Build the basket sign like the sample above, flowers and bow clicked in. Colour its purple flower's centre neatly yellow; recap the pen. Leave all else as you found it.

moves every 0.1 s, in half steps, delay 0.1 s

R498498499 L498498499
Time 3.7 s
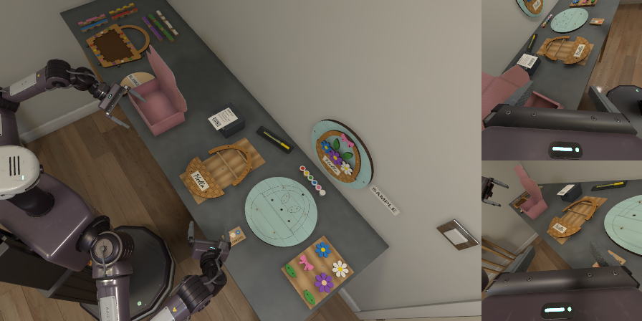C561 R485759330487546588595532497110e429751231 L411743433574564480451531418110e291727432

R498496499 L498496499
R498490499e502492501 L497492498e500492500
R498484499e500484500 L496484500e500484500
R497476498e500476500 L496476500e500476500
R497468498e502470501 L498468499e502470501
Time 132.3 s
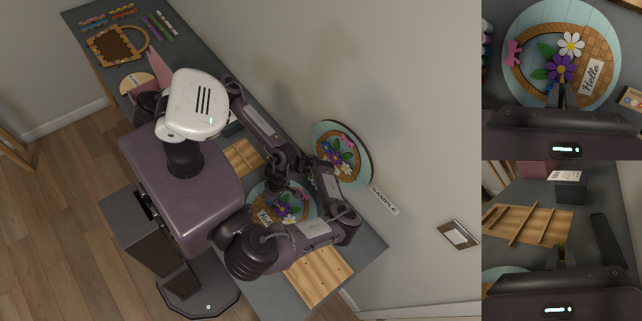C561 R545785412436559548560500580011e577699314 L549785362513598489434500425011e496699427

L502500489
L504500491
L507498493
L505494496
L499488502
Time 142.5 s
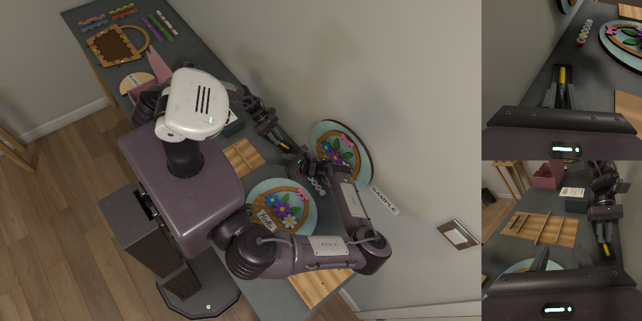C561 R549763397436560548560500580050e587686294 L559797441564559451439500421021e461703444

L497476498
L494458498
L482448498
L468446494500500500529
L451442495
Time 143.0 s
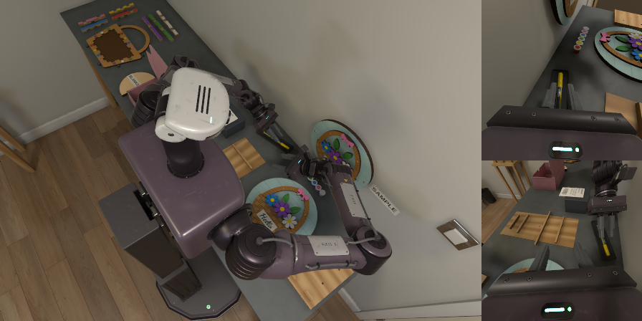C561 R549763397436560548560500580050e587686294 L556788440564559451439500421021e456698447

L438438496
L434434495
L432432494
L432434494
L438440493
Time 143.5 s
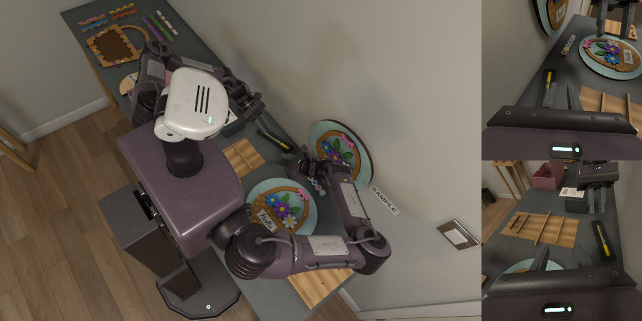C561 R549763397436560548560500580050e587686294 L537769440564559451439500421021e431684450

L461462494
hold
hold
hold
L499498497
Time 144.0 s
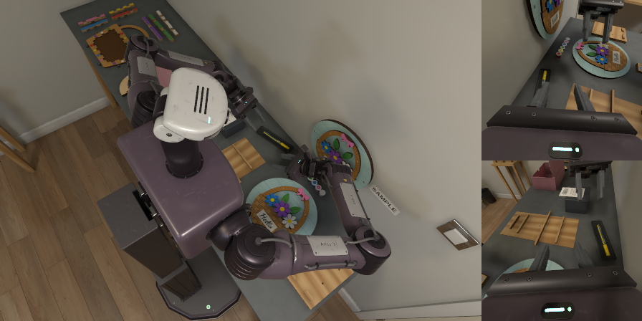C561 R549763397436560548560500580050e586686294 L532765439564559451439500421050e426681450

hold
hold
L499498497
hold
hold
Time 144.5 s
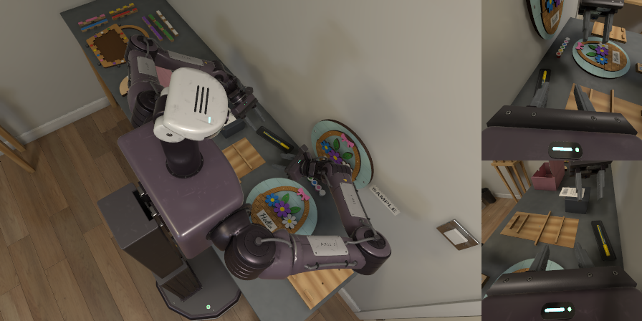C561 R549763397436560548560500580050e587686294 L532765439564559451439500421050e426681450

hold
hold
hold
hold
hold
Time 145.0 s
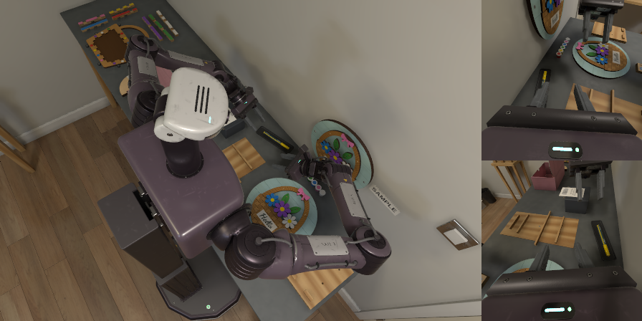C561 R549763397436560548560500580050e587686294 L532765439564559451439500421050e426681450

hold
hold
hold
hold
hold
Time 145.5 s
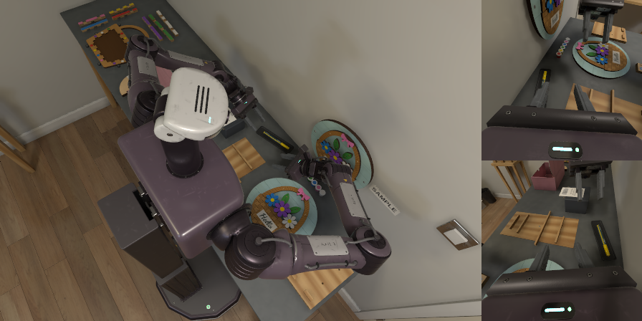C561 R549763397436560548560500580050e587686294 L532765439564559451439500421050e426681450

done
